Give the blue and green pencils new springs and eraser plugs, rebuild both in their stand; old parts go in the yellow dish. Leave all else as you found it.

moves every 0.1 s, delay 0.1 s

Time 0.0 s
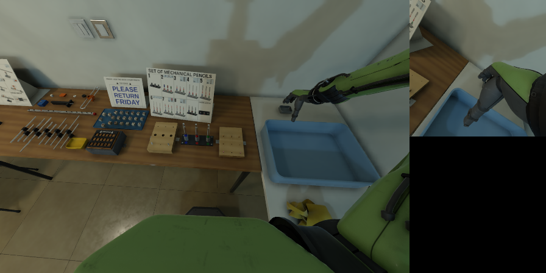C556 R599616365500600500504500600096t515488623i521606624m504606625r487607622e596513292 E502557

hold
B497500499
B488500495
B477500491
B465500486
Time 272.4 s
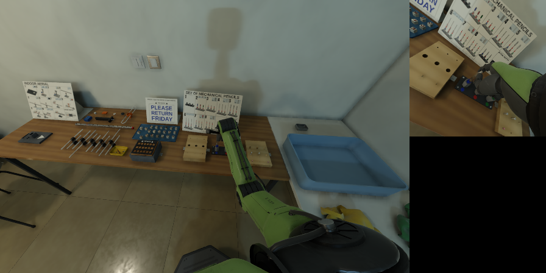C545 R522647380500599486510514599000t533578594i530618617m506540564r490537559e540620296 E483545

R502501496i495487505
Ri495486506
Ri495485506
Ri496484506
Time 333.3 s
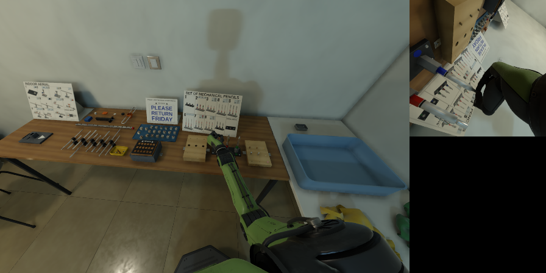C545 R519643399538507592408501539000t515538606i519552608m506545563r490543556e542631276 E483545

R502509500
hold
hold
hold
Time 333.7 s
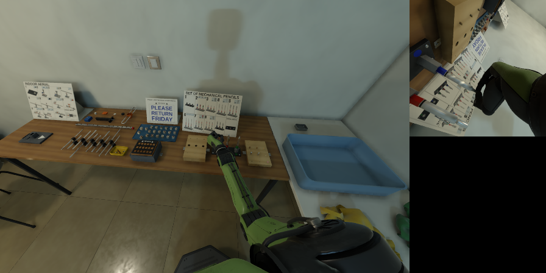C545 R519643399539507592408501539000t516538606i519552608m506545563r490543556e542631276 E483545

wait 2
R501510500
hold
R501511500
R502512500
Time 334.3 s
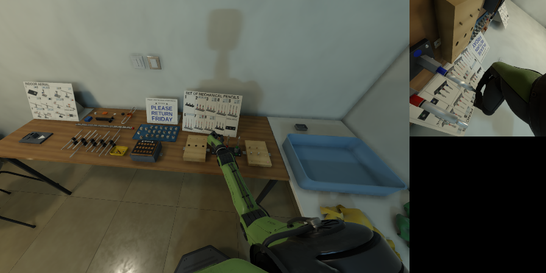C545 R519643400538507592408501539000t515538606i519552608m506545563r490543556e542631277 E483545

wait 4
R501513500
R501514500
R502515500
Rt505523483i505478481
hold
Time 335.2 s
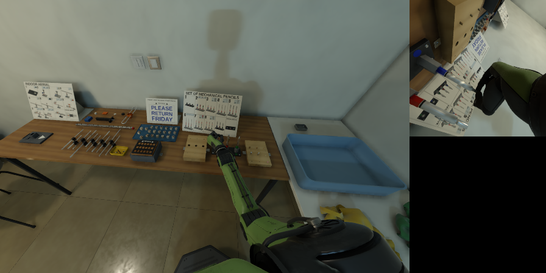C545 R519643400538506592408500538000t515538606i519552608m506545563r490543556e542631277 E483545

hold
hold
hold
hold
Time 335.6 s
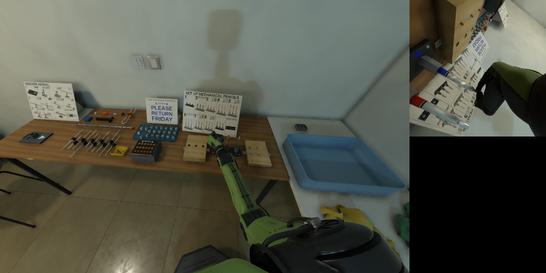C545 R519644400538507592408500539000t513539606i519552609m506545563r490543556e542631277 E483545

hold
hold
hold
hold
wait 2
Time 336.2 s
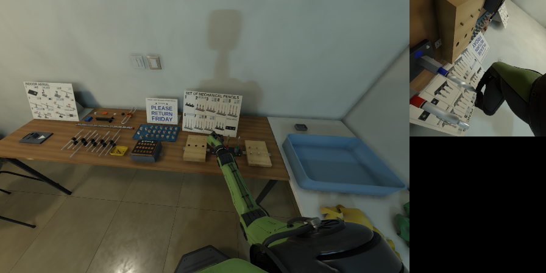C545 R519644400538507592408500539000t513539606i519552609m506545563r490543556e542631277 E483545

hold
hold
hold
hold
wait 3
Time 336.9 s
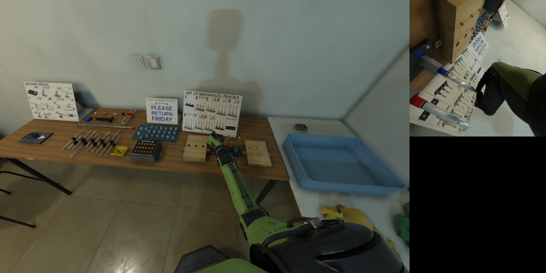C545 R519644400538507592408500539000t513539606i519552609m506545563r490543556e542631277 E483545

Rt509522483
hold
hold
R502512500
